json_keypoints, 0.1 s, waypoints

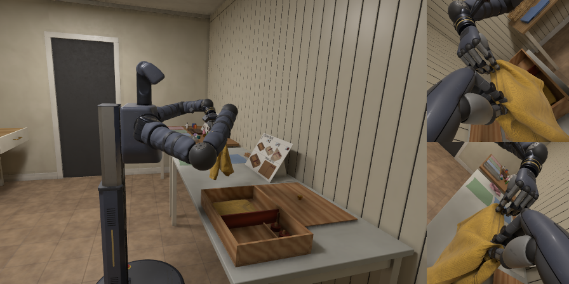R 419 -108 353, 14 29 -95, 0 96 29, 0, tips 15 39 125, 21 53 126, 3 49 126, -13 47 122, -27 49 109. L 420 26 353, 14 -29 -95, 0 96 -29, 0, tips 16 -40 125, 22 -54 127, 3 -49 126, -13 -47 122, -28 -49 109. Base. Camera 87 -1302 605, 23 95 -21, 97 -23 4
{"right": {"points": [403.1, -143.1, 466.7, 419.5, -117.7, 350.1, 419.4, -98.6, 356.0], "thumb": [15.4, 39.3, 124.8], "index": [20.9, 52.9, 126.4], "middle": [3.1, 48.7, 126.4], "ring": [-12.9, 47.2, 121.5], "little": [-27.3, 49.1, 109.4]}, "left": {"points": [402.9, 61.2, 466.6, 419.6, 35.8, 350.1, 419.5, 16.7, 355.9], "thumb": [16.3, -40.3, 125.1], "index": [22.5, -54.3, 126.8], "middle": [2.7, -48.6, 126.5], "ring": [-12.7, -47.0, 121.8], "little": [-27.8, -49.1, 109.4]}, "base": [0.0, 0.0, 0.000]}

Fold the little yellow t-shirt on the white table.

{"right": {"points": [403.7, -139.6, 466.8, 420.0, -114.6, 350.2, 419.9, -95.5, 356.0], "thumb": [20.6, 77.9, 103.6], "index": [19.0, 28.5, 115.0], "middle": [5.5, 36.4, 119.4], "ring": [-12.8, 48.4, 121.4], "little": [-28.0, 50.3, 109.3]}, "left": {"points": [403.2, 63.1, 466.2, 419.5, 38.2, 349.6, 419.7, 19.1, 355.4], "thumb": [19.8, -79.2, 102.6], "index": [19.3, -29.7, 115.2], "middle": [5.6, -36.4, 118.6], "ring": [-12.7, -46.9, 121.8], "little": [-27.7, -49.7, 109.4]}, "base": [0.0, 0.0, 0.156]}
